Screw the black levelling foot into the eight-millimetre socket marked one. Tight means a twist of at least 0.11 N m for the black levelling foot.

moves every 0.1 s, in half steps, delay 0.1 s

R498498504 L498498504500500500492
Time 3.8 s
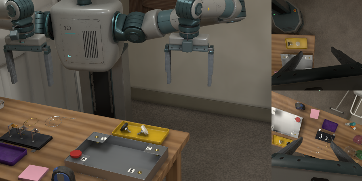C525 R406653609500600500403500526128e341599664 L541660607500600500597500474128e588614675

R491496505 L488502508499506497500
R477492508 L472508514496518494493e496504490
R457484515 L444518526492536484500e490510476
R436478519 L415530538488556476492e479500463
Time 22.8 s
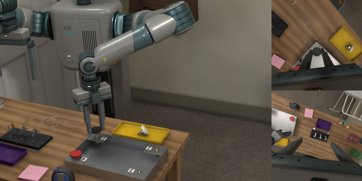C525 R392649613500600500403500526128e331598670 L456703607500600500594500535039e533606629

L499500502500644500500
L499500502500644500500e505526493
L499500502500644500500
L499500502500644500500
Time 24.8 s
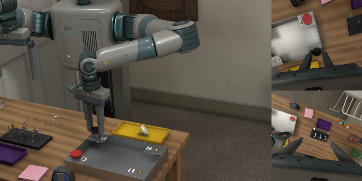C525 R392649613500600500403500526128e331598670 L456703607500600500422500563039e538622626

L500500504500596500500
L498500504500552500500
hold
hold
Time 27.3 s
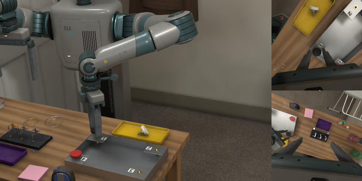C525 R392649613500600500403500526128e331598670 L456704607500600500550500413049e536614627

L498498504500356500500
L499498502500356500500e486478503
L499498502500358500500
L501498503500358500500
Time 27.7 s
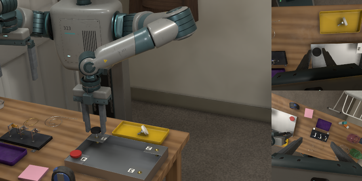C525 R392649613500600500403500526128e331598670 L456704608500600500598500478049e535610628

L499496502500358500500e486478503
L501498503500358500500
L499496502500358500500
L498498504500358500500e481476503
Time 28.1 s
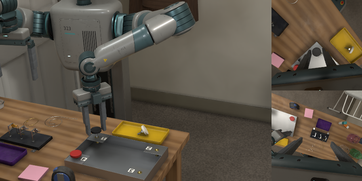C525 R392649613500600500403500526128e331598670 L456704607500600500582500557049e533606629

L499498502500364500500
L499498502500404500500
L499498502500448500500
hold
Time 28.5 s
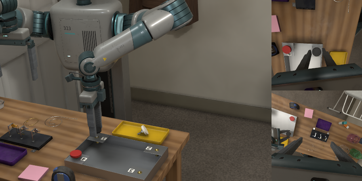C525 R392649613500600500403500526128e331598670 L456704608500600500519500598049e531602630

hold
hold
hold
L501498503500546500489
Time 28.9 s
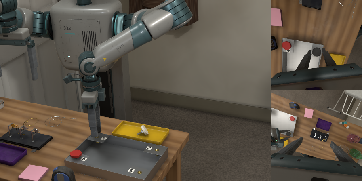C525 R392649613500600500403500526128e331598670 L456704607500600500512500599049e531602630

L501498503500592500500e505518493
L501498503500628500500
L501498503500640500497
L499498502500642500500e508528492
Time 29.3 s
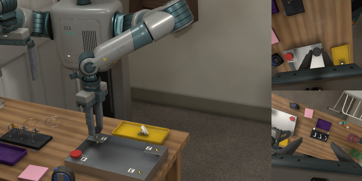C525 R392649613500600500403500526128e331598670 L456703607500600500558500581039e532604629

L499498502500642500500
L499498502500642500500
L499498502500642500500e503524493
L499498502500642500500
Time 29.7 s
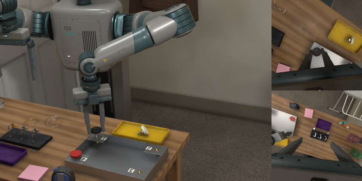C525 R392649613500600500403500526128e331598670 L456704607500600500599500512039e534608628

L499498502500642500500
L499498502500642500500e505524493
L499498502500644500500
L499498502500644500500e502520494
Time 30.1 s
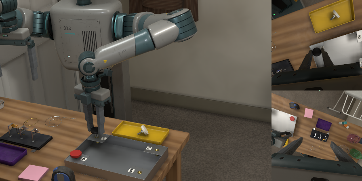C525 R392649613500600500403500526128e331598670 L456704607500600500576500435039e536612627

L499498502500644500500
L498498504500642500500e500516496
L498498504500642500500
L498498504500642500500
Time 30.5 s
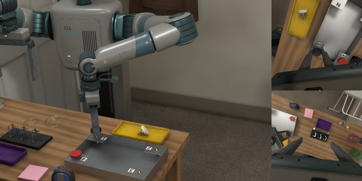C525 R392649613500600500403500526128e331598670 L456704607500600500503500400039e536615627

L498498504500642500500e500518496
L498498504502642501500
L498498504502642501500
L498498504502642501500e502518496
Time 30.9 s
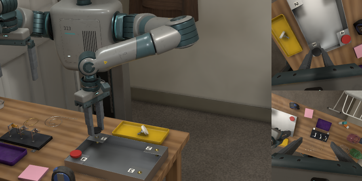C525 R392649613500600500403500526128e331598670 L456704607500600500428500430039e537618626

L498498504500644500500
L498500504500644500500e495510496
L498500504500644500500
L498498504500642500500
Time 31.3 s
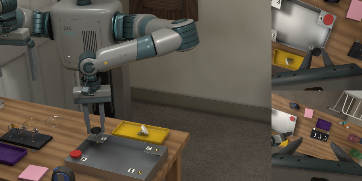C525 R392649613500600500403500526128e331598670 L456704607500600500400500506039e538620626

L498498504500642500500e500520496
L500498504500642500500
L500498504500636500500e497512497
L500498504500596500500
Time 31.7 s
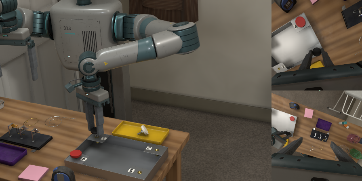C525 R392649613500600500403500526128e331598670 L456704607500600500437500578039e538623626

L500498504500552500500
hold
hold
hold
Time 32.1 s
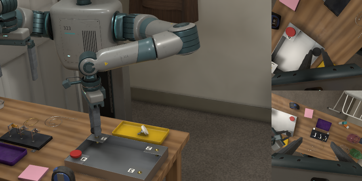C525 R392649613500600500403500526128e331598670 L456704607500600500465500594039e539624626

hold
L498498504501452498510
L500498504500406500500e492494499
L499498502500370500500
L499498502500360500500e496490500
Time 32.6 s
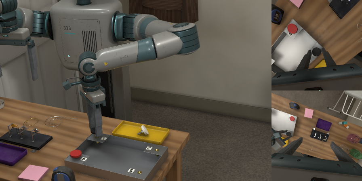C525 R392649613500600500403500526128e331598670 L456704608500600500447500585049e538623626

L500498500500358500500
L499498502500358500500e494488500
L499498502500358500500
L499498502500358500500e491484501
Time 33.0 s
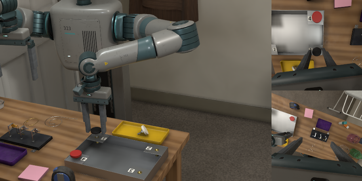C525 R392649613500600500403500526128e331598670 L456704608500600500402500519049e538622626

L499498502500358500500
L499498502501356498500
L499496502500356500500e491484501
L499498502500358500500
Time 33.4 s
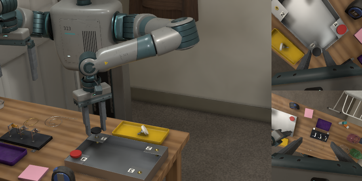C525 R392649613500600500403500526128e331598670 L456704607500600500420500440049e538619626

L501498503498358499500
L500498504501358498500e489484500
L499498502500358500500
L499498502500358500500
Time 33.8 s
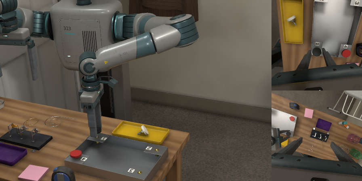C525 R392649613500600500403500526128e331598670 L457704608500600500490500401049e537616627

L499498502500358500500e491484501
L499498502500356500500
L499496502500356500500e488480502
L498498504500358500500
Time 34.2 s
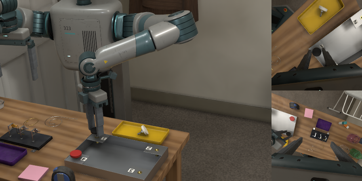C525 R392649613500600500403500526128e331598670 L456704607500600500567500425049e536613627

L499498502500358500500e486478503
L499498502500358500500
L499498502500358500500
L499496502500358500500e486478503
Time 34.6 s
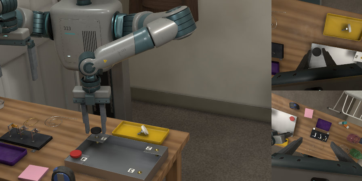C525 R392649613500600500403500526128e331598670 L456704607500600500600500499049e535609628

L499498502500358500500
L499498502500356500500
L498498504500356500500e485474505
L500498504500364500500
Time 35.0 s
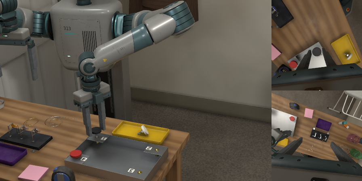C525 R392649613500600500403500526128e331598670 L456704607500600500568500573049e533606629

L501498503498404499500
hold
L499498502500482500500
hold
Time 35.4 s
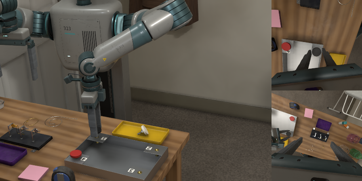C525 R392649613500600500403500526128e331598670 L456704608500600500513500599049e531602630

hold
hold
L499498502500548500488
L499498502500594500500e505518493
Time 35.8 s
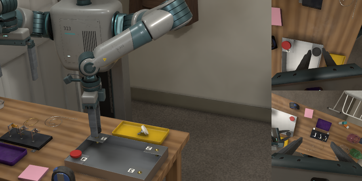C525 R392649613500600500403500526128e331598670 L456704608500600500511500599049e531602630

L499498502500630500500
L499498502500640500500
L499498502500642500500e508526492
L499498502500642500500
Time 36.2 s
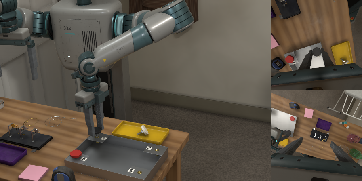C525 R392649613500600500403500526128e331598670 L456704607500600500566500575039e533605629

L499498502500642500500
L499498502500642500500e509528493
L499498502500644500500
L499498502500644500500e502520494
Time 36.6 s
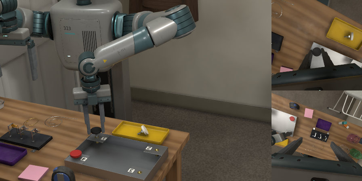C525 R392649613500600500403500526128e331598670 L456704607500600500600500502039e535610628

L499498502500644500500
L499498502500642500500
L499498502500642500500e504522495
L499498502500642500500
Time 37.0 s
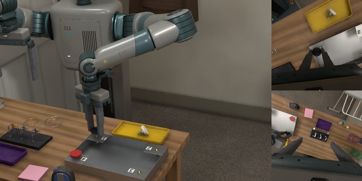C525 R392649613500600500403500526128e331598670 L456704607500600500568500427039e536613627

L499498502500642500500e500516496
L499498502500642500500
L499498502500644500500
L499498502500644500500e500516496
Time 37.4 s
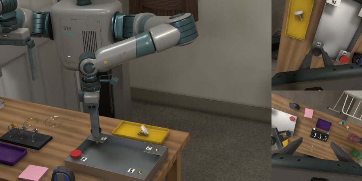C525 R392649613500600500403500526128e331598670 L456704607500600500493500400039e537616627

L499498502500644500500
L499498502500642500500
L499498502500642500500e500518496
L499498502500642500500
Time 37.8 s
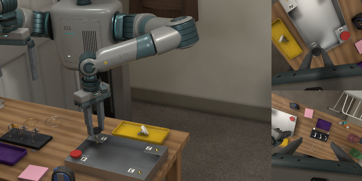C525 R392649613500600500403500526128e331598670 L456704607500600500421500439039e538619626

L499498502500644500500
L499498502500644500500e497512497
L499498502500642500500
L499498502498642499500
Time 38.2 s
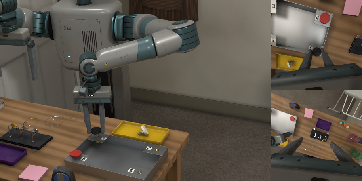C525 R392649613500600500403500526128e331598670 L456704607500600500401500517039e538622626

L499498502498642499500e500518496
L499498502500636500500
L499498502500598500500
hold
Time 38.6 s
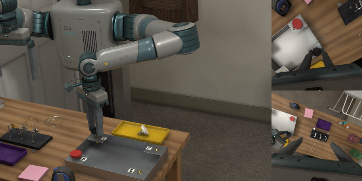C525 R392649613500600500403500526128e331598670 L456704607500600500445500584039e539624626

hold
hold
hold
hold
L499498502500454500510e494492500
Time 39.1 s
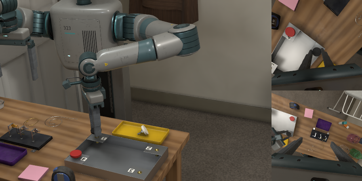C525 R392649613500600500403500526128e331598670 L456704607500600500466500594039e539625625

L499498502500408500500
L498498504500372500500
L498498504500362500500e494488500
L498498504500358500500
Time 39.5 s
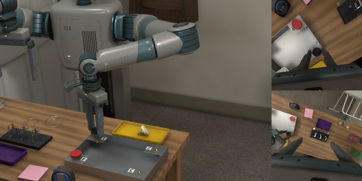C525 R392649613500600500403500526128e331598670 L456704607500600500432500573049e539623626

L499498502500358500500e489482500
L499498502500356500500
L499496502498358499500
L501498503500358500500e496490500
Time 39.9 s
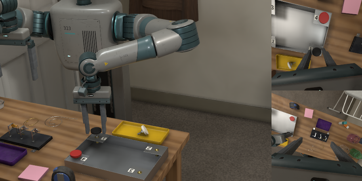C525 R392649613500600500403500526128e331598670 L456704607500600500400500499049e538621626

L499498502500358500500
L499498502500356500500e491484501
L499498502500356500500
L499498502500358500500
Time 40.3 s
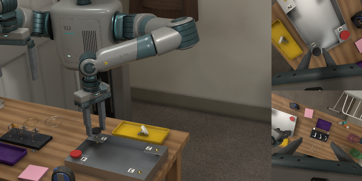C525 R392649613500600500403500526128e331598670 L456704607500600500433500426049e538619626

L499496502500358500500e491484501
L499496502500358500500
L499496502500356500500e487478501
L501498503500356500500
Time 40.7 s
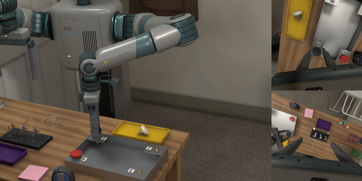C525 R392649613500600500403500526128e331598670 L456704607500600500510500401049e537616627

L499498502500358500500
L498498504500358500500e489484500
L498498504500358500500
L499498502500358500500e488478502
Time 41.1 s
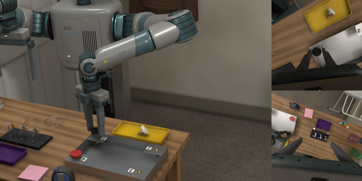C525 R392649613500600500403500526128e331598670 L456704607500600500580500440049e536613627

L499498502500358500500
L499498502500358500500e486478503
L501498503500356500500
L499498502499356502500
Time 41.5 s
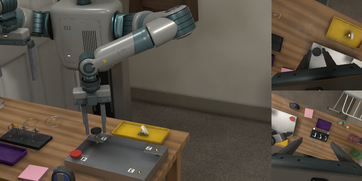C525 R392649613500600500403500526128e331598670 L456704607500600500598500519049e534609628

L501498503500358500500e488478504
L499498502500358500500
L499496502500366500500
L499498502500404500500
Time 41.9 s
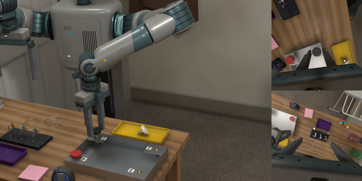C525 R392649613500600500403500526128e331598670 L456704607500600500552500585049e532605629

L499498502499448502500
hold
hold
hold
